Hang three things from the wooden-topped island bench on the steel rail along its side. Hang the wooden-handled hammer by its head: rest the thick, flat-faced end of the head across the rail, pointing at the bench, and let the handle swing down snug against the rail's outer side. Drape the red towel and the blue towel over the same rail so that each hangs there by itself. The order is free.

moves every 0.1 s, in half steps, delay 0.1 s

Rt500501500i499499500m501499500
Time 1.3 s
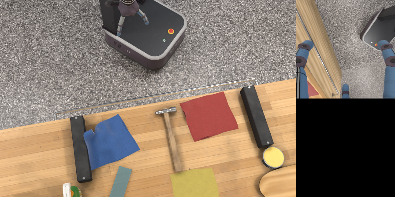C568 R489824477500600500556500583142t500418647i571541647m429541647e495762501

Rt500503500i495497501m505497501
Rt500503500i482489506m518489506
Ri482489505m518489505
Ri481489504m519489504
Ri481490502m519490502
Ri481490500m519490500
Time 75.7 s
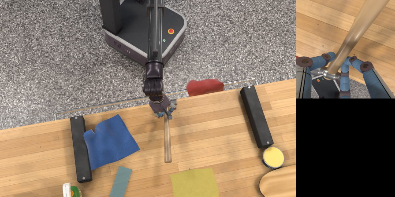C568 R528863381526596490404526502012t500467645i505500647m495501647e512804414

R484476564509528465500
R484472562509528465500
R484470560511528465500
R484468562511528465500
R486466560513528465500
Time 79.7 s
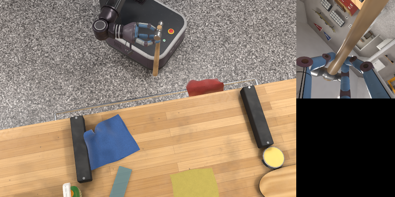C568 R520803444599497488512523597012t500468645i505501647m495501647e468805475

R500534500e500538502
R500544502e500544502
R500552502e500550502
R500558502e500554502
R500564500e500556500
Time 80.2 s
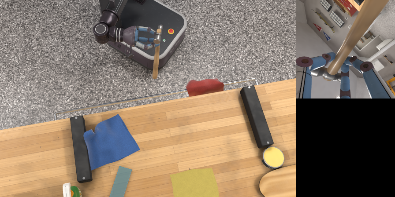C568 R520810444599496488512523597012t500468645i505501647m495501647e468812475

R500568500e500556500
R500566500e500556500
R500562500e500556502
R500560500e500556502
R500560500e500556502
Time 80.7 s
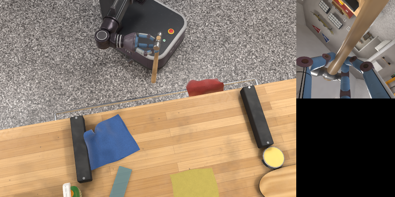C568 R520825444599498488512523597012t500468645i505501647m495501647e468827475

R500562502e500556502
R500562502e500556502
R500562502e500556502
R500562500e500556500
R500562500e500556500
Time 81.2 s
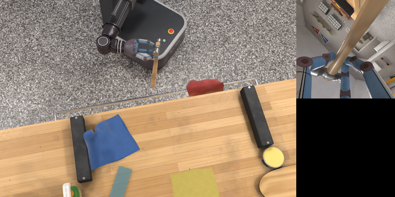C568 R520838444599498488512523597012t500468645i505501647m495501647e468840475

R500558500e500556500
R500558500e500556502
R500560500e500556502
R500562500e500556502
R500562500e500556502
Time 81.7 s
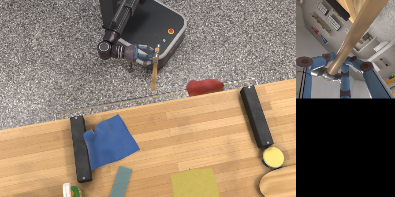C568 R520850444599498488512523597012t500468645i505501647m495501647e468852475

R500562502e500556502
R500562502e500556502
R500560502e500556502
R500560500e500556500
R500558500e500556500
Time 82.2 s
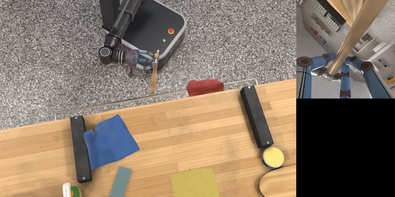C568 R520863444599498488512523597012t500468645i505501647m495501647e468865475

R500558500e500556500
R500560500e500556502
R500560500e500556502
R500560500e500556502
R500560500e500556502
